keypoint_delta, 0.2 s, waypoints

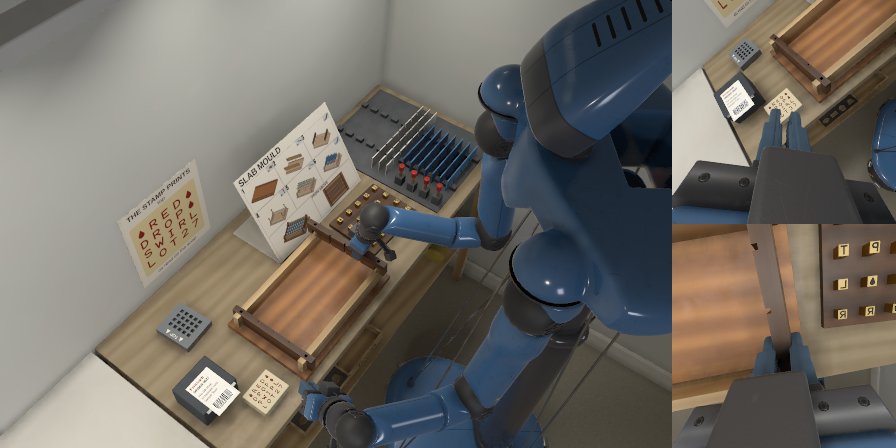R 91 1480 1058, -12 97 21, 58 -10 81, 18. L -42 1337 583, -43 62 66, 88 45 16, 10. Base. Camera 1580, 1 79 62, 100 -2 0

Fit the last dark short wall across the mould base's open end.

R501507499510499515489502486 L500500500 B500500500
